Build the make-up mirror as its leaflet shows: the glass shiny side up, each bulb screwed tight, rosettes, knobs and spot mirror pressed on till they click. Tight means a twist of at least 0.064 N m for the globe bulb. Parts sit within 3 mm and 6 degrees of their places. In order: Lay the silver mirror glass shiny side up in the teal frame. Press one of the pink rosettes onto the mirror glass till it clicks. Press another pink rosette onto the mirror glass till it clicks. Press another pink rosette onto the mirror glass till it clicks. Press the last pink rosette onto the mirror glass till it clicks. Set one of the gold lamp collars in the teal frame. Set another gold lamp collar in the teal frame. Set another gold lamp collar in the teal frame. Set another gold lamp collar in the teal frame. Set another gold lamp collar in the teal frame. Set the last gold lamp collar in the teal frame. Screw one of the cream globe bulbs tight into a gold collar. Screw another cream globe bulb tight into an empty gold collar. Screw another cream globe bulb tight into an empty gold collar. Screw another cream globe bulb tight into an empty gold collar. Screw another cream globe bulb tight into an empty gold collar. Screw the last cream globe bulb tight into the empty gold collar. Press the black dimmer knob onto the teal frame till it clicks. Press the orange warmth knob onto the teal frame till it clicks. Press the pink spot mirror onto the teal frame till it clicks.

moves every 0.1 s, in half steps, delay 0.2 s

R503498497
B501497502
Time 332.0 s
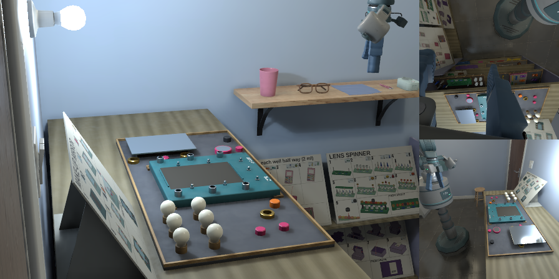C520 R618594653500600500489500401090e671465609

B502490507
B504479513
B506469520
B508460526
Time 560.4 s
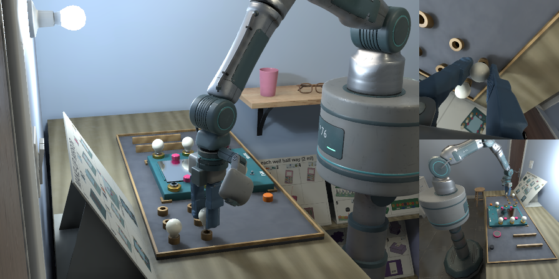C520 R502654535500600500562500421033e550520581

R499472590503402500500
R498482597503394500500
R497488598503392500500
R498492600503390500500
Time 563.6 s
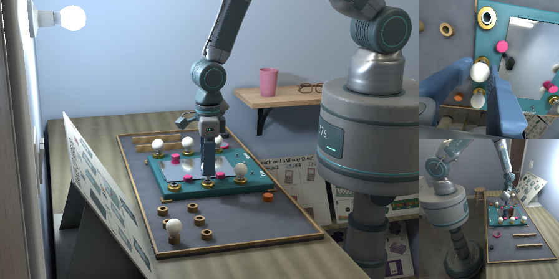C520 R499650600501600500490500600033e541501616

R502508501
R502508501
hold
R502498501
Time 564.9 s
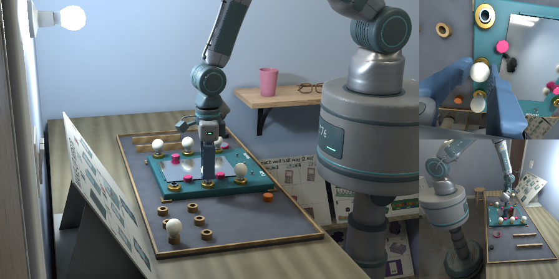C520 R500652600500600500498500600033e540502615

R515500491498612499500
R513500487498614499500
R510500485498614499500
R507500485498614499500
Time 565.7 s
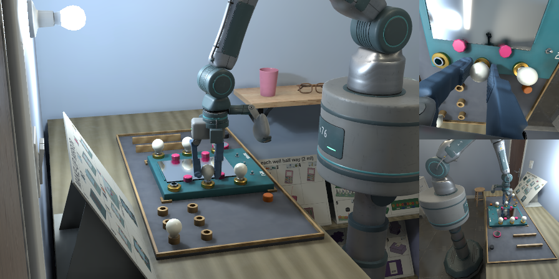C520 R504652596501600501600499497033e542502612

R489500488499614502500
R486500491499614502500
R485500496499614502500
R484500497499614502500
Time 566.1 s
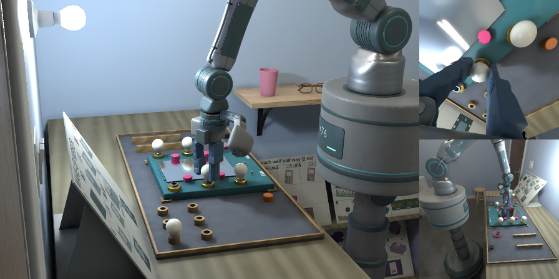C520 R503653592501600501563500423033e541503610

R485500503499614502500
R485500506499614502500
R487500510502612501500
R487500513502612501500
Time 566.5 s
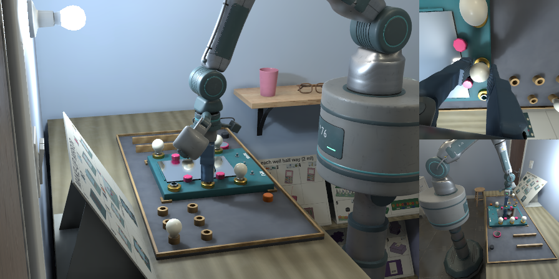C520 R499653591501600500482500402033e540504610

R490500515502614501500
R493500518502614501500
R498500519502614501500
R500500518501614498500
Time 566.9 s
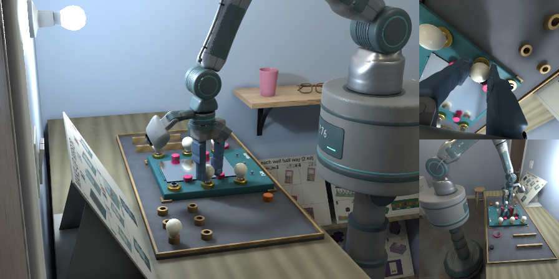C520 R496653593501600499414501450033e539505612

R506500518501612498500
R507500516503610500500
R510500513501594498500
R510500510501572498512
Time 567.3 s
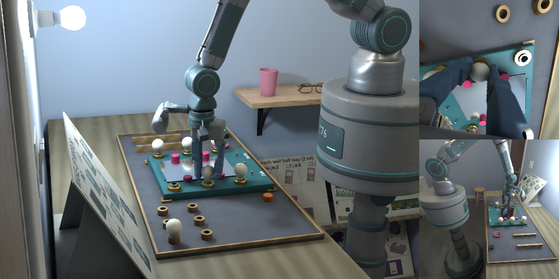C520 R496653597500600499406501533033e538505614

R506500505501540498500
hold
hold
hold
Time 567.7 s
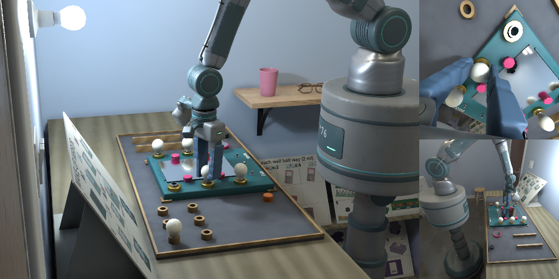C520 R497653599500600499437501578033e539504615

R497498503500488500500
R495498503500472500500
R490496497500442500500
R489496488500412500500
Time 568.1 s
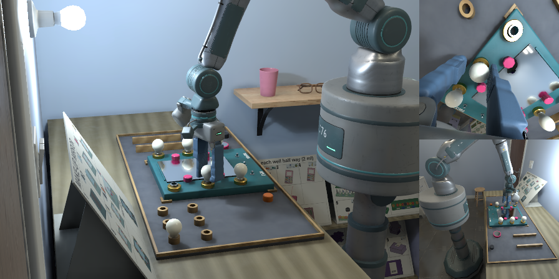C520 R497653599501600500434501576045e538504615

R493498484500398500500
R497498482499394502500
R502498481499394502500
R505498481499396502500
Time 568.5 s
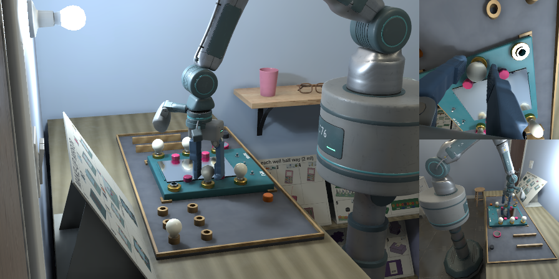C520 R494653597501600500404501526045e538506614

R510498482499396502500
R513496485499396502500
R516496487500396500500
R519498490498396499500
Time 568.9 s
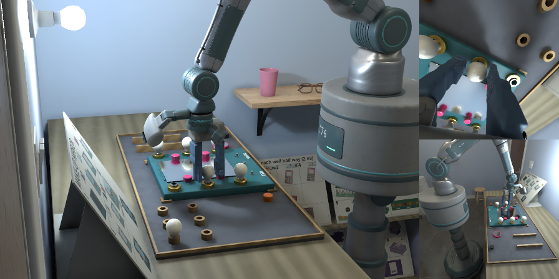C520 R495653593501600500414501449045e539506611

R521498494498396499500
R521498497500396500500
R523496501500396500500
R522498505498396499500
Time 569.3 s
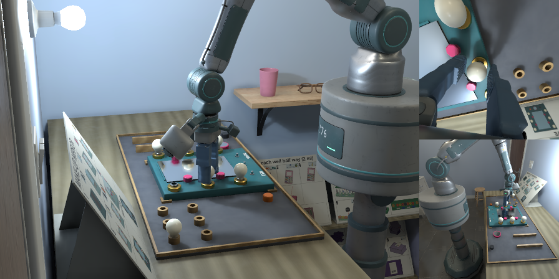C520 R499653590501600500476500403045e540505609

R518498510498396499500
R518498512500396500500
R516496516500396500500
R513496519500398500500
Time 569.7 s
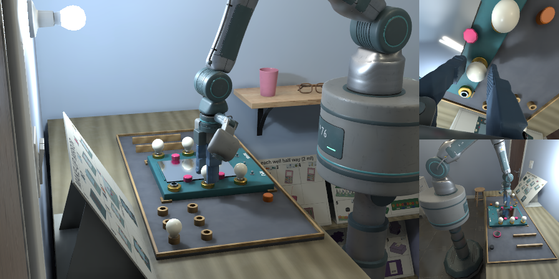C520 R503653591501600500553500415045e541504609

R508498519498404499500
R502498517500418500484
R497498513500452500500
R495498506501484498500
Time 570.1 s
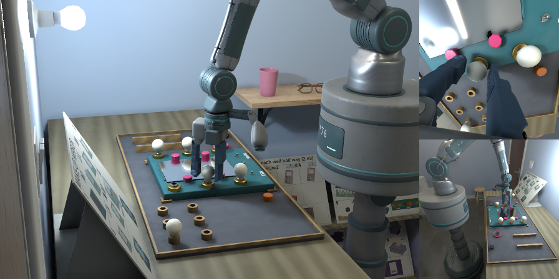C520 R505653594500600500597499476045e542502611

hold
R500498500
hold
hold
